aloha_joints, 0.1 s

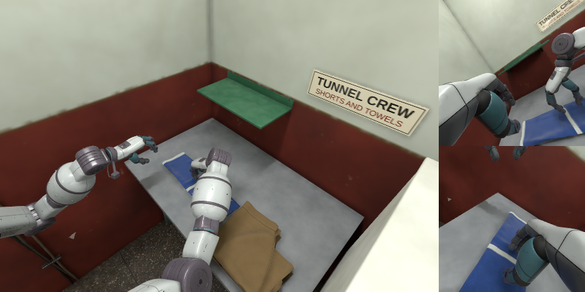R joints 80 8 -42 63 67 -79 -48, 842 82 66, -1 0 -100, 13 99 0, 48, tips 21 23 153, 30 92 154, 6 92 154. L joints 41 30 -11 135 3 -79 32, 693 244 240, 54 5 -84, -84 -8 -54, 38, tips 21 -29 154, 30 -87 155, 6 -87 154. Torso joints 458. Base. Camera 364 -480 952, 55 50 -67, 68 -74 0
[0.718, 0.526, -0.198, 2.353, 0.057, -1.372, 0.560, 0.32, 0.021, -0.029, 0.154, 0.030, -0.087, 0.155, 0.006, -0.087, 0.154, 1.404, 0.139, -0.737, 1.101, 1.166, -1.387, -0.845, 0.41, 0.021, 0.023, 0.153, 0.030, 0.092, 0.154, 0.006, 0.092, 0.154, 0.458, 0.000, 0.000, 0.000]

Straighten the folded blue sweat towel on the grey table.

[0.717, 0.526, -0.198, 2.353, 0.059, -1.371, 0.560, 0.32, 0.021, -0.029, 0.154, 0.030, -0.086, 0.155, 0.006, -0.087, 0.154, 1.410, 0.109, -0.745, 1.069, 1.153, -1.366, -0.849, 0.40, 0.021, 0.024, 0.153, 0.030, 0.092, 0.154, 0.006, 0.092, 0.154, 0.458, 0.000, 0.000, 0.000]
